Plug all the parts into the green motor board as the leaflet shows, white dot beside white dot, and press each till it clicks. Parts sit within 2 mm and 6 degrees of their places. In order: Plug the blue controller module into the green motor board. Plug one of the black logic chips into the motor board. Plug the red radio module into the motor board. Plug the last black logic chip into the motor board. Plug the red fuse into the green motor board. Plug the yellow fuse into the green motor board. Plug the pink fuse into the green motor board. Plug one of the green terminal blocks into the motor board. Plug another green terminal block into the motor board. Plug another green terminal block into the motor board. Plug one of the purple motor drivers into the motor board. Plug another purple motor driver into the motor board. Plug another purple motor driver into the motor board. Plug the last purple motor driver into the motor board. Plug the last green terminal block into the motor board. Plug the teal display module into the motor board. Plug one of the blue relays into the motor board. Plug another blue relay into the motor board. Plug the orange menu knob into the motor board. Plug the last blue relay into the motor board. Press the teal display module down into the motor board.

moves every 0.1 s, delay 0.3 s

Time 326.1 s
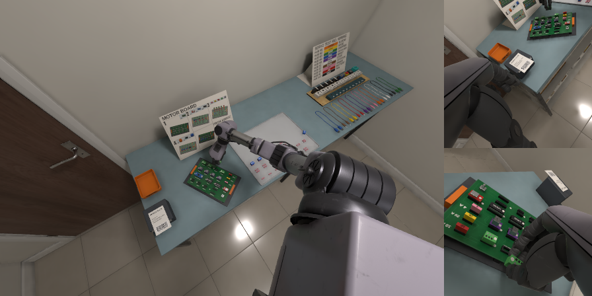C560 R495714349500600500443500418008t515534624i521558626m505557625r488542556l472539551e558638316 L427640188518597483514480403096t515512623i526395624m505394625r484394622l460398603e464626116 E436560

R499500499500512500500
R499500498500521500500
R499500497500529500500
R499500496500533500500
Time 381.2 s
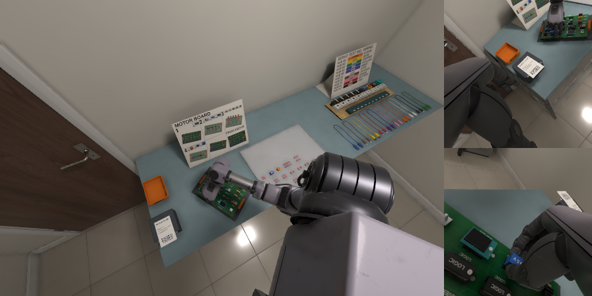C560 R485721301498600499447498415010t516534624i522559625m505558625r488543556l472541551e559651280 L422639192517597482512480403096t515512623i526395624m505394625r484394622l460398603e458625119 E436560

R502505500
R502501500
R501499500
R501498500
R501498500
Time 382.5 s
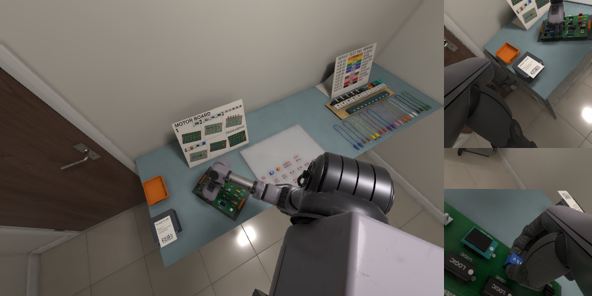C560 R485721301498600499447498415011t515533624i522560625m505559625r488543556l472541551e559651280 L422639192517597482512480403096t515512623i526395624m505394625r484394622l460398603e458625119 E436560

R500492500t500495500i500505500m500505500
R501489501t500492500i501509500m500510500r500498505l500498504
R509483504500499500500m500509500r500497506l500499504
R520480508500497500500t500497500i500504500m500504500r500498508l500499504
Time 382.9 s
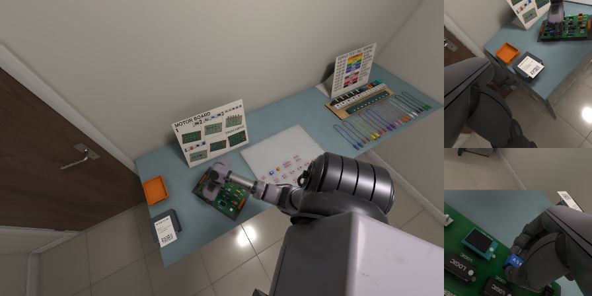C560 R485720301498600499447498415015t515531624i522562625m505561625r488543556l472541551e560651280 L422639192517597482512480403096t515512623i526395624m505394625r484394622l460398603e458625119 E436560

R537482517500494500500r500499506l500499504
R550488523500491500500l500499504
R558493527500490499500r500500502l500499503
R560498528499490499500
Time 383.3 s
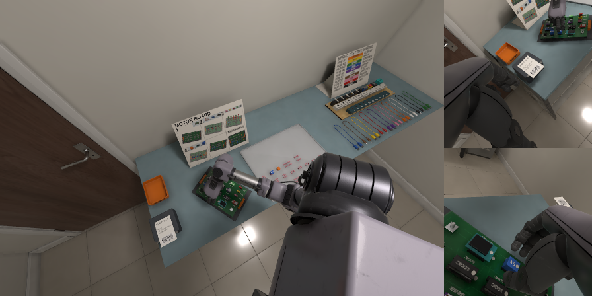C560 R488715302498600499448499415031t515524624i523570625m505570625r489540560l473539555e566650284 L422639192517597482512480403096t515512623i526395624m505394625r484394622l460398603e458625119 E436560

R559500528499490500500
R561501528500490500500
R561501527500490500500
R561500528500490499500
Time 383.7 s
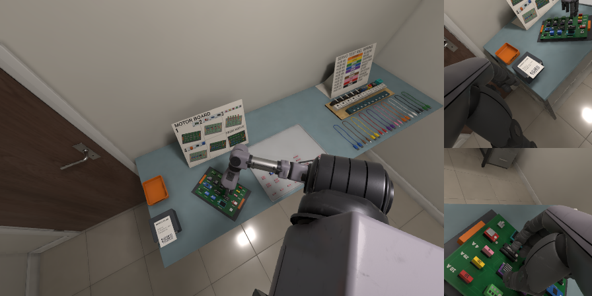C560 R512710313499600500461499408030t515525624i523570625m505569625r489540566l473538559e586636301 L422639192517597483512480403096t515512623i526395624m505394625r484394622l460398603e458625119 E436560

R559500528500491499500
R560500528500490500500
R561500527500490500500
R560501527500490499500
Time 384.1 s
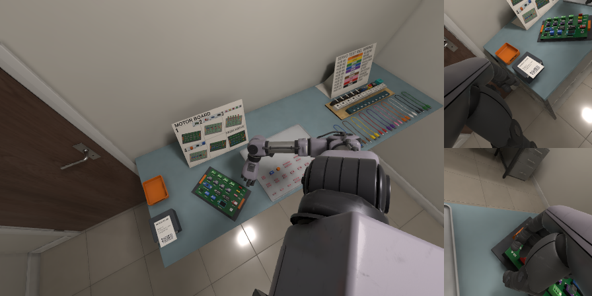C560 R535710323499600500473499404030t515525624i523570625m505569625r489540566l473538559e599615318 L422639192517597483512480403096t515512623i526395624m505394625r484394622l460398603e458625119 E436560

R558505527500490499500
R556510525500490500500
R542513519500493500500
R527516512501496499500
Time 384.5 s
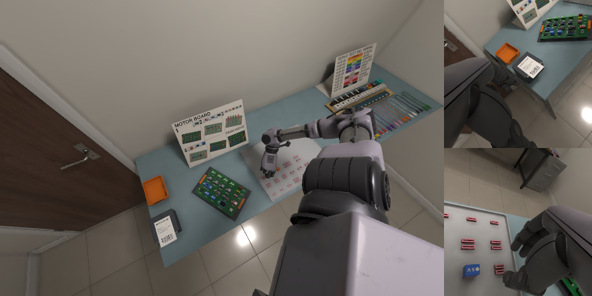C560 R564710336499600500489500401030t515525624i523570625m505569625r489540566l473538559e601599328 L422639192517597483512480403096t515512623i526395624m505394625r484394622l460398603e458625119 E436560

R513519506501498499500
R504520501
R499514499
hold
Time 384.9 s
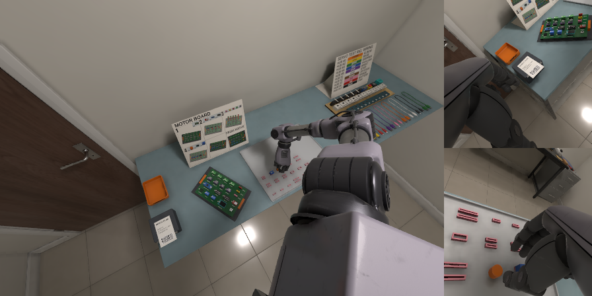C560 R582714344499600500499500400030t515525624i523570625m505569625r489540566l473538559e601603326 L422639192517597483512480403096t515512623i526395624m505394625r484394622l460398603e458625119 E436560

hold
hold
R498504501
R498509502500499500500
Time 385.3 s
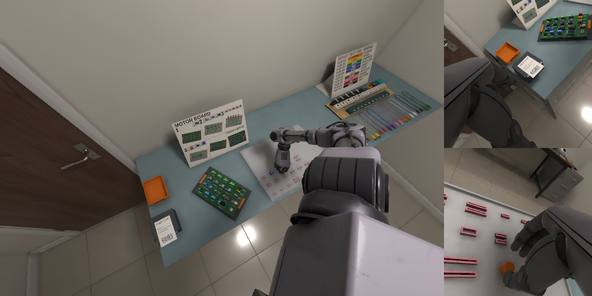C560 R584721344500600500500500400030t515525624i523570625m505569625r489540566l473538559e599611322 L422639192517597482512480403096t515512623i526395624m505394625r484394622l460398603e458625119 E436560

R498513501
R499514500
R500510500
R500505500
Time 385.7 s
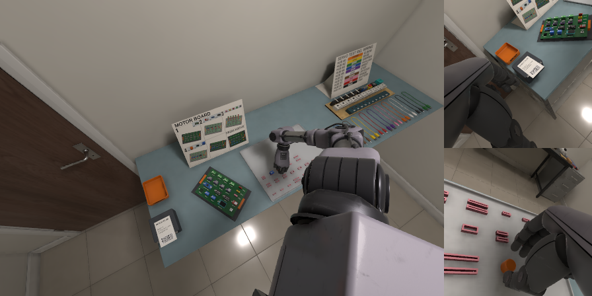C560 R583722345500600500500500400030t515525624i523570625m505569625r489540566l473538559e598613321 L422639192517597482512480403096t515512623i526395624m505394625r484394622l460398603e458625119 E436560

R500502500
hold
hold
hold
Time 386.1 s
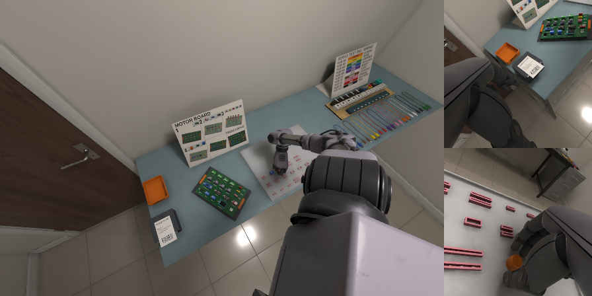C560 R583726345500600500501500400030t515525624i523570625m505569625r489540566l473538559e595619318 L422639192517597482512480403096t515512623i526395624m505394625r484394622l460398603e458625119 E436560

Rt500501500i500499500m500499500
Rt500505500i500496500m500495500
hold
Ri500496500m500495500
Rt500504500i500496500m500495500
Ri500496500m500495500
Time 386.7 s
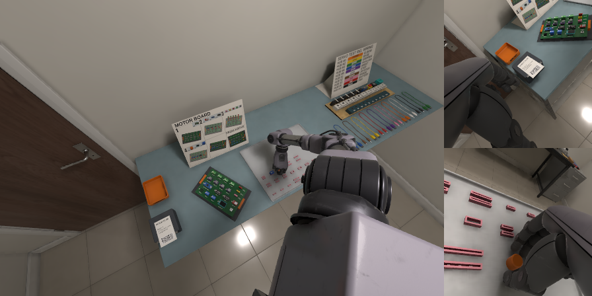C560 R583727345500600500501500400027t515526624i522569625m505568625r489540566l473538559e595619318 L422639192517597482512480403096t515512623i526395624m505394625r484394622l460398603e458625119 E436560

Rt500504500i500496500m500495500
Rt500499500i500496500m500499500
Ri500496500
Rt500501499i500499500m500499499
